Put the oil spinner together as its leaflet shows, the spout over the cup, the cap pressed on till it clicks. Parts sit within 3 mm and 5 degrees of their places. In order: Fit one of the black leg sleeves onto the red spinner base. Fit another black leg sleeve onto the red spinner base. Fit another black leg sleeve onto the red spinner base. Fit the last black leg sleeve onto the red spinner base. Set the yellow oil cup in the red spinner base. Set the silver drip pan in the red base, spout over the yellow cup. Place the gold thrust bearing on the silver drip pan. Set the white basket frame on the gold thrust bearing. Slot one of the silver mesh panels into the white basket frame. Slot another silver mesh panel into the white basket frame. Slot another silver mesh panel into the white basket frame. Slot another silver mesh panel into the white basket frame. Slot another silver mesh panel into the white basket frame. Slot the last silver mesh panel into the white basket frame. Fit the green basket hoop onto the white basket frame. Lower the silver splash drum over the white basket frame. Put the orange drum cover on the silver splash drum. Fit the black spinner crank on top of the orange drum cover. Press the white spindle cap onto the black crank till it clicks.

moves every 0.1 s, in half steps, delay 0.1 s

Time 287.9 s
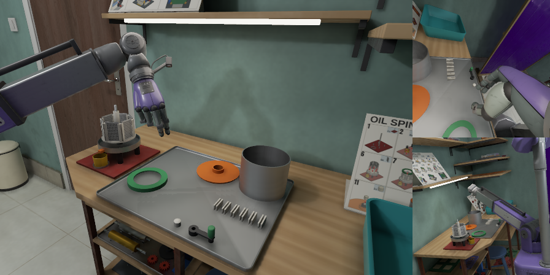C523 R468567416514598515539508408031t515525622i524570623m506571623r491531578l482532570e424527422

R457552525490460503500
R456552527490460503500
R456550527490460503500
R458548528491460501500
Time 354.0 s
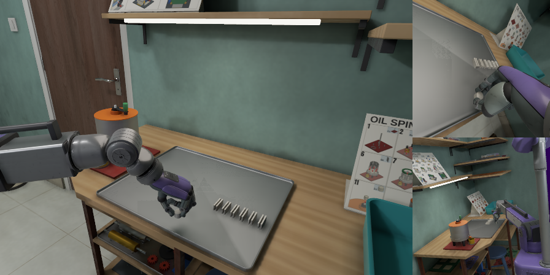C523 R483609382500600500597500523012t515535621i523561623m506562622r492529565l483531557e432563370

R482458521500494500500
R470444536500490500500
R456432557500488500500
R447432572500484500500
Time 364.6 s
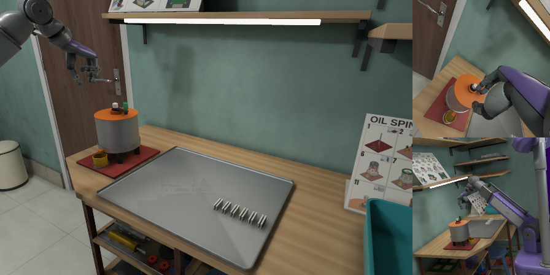C523 R400541460500600502559498581026t515527622i524568623m506568623r491532578l482532570e373507420

hold
R501498498
hold
hold
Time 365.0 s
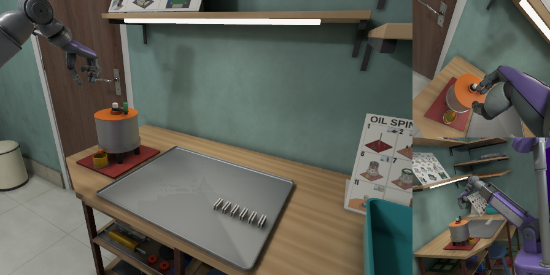C523 R400541460500600502559499581026t515527622i524568623m506568623r491532578l482532570e373507420

hold
hold
hold
hold
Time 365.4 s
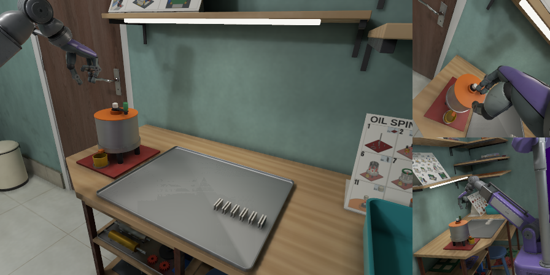C523 R400541460500600502559499581026t515527622i524568623m506568623r491532578l482532570e373507420

done
